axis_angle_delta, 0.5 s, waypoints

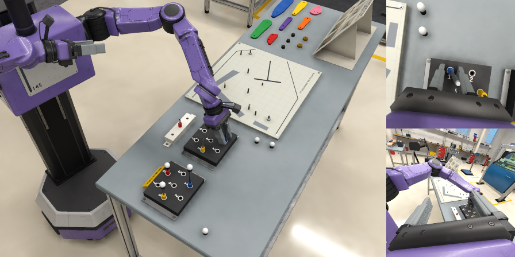R 302 107 1195, 22 94 -25, 91 -11 40, 94. L 650 356 847, 39 7 -92, 19 -98 0, 30. Base. Camera 1196 -322 1869, -48 46 -75, 69 72 0

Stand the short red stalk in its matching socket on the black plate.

right position: 0.0 0.0 0.0
left position: -2.6 -0.7 3.7; rotation: 0.07 0.78 -0.62 0.4
